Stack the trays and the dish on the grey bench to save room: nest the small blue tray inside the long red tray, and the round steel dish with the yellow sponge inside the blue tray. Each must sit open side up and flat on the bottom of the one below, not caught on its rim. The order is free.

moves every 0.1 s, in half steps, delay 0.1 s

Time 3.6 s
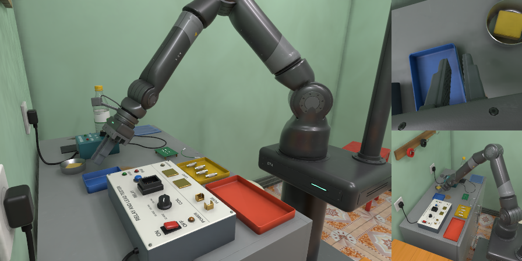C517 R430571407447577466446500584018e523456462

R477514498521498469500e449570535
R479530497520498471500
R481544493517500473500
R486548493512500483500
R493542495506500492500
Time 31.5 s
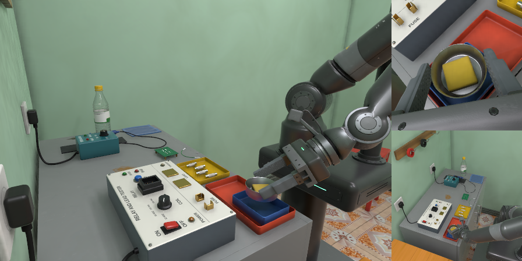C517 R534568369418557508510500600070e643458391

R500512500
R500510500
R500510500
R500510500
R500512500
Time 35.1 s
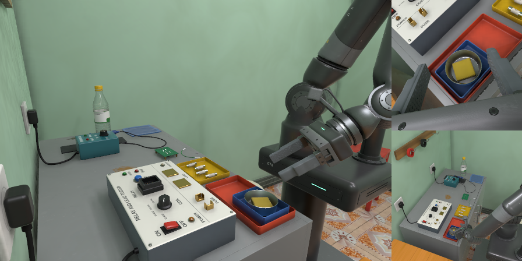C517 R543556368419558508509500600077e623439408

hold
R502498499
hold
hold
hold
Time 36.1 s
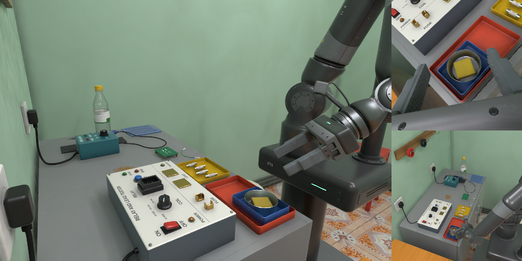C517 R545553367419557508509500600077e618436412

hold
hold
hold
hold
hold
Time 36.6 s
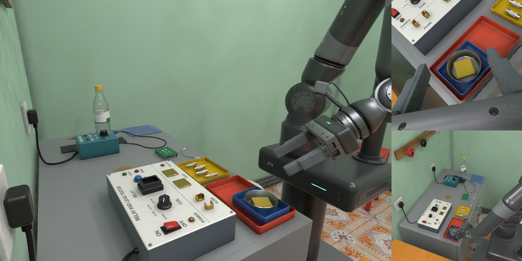C517 R545553367419557508509500600077e618436412

done
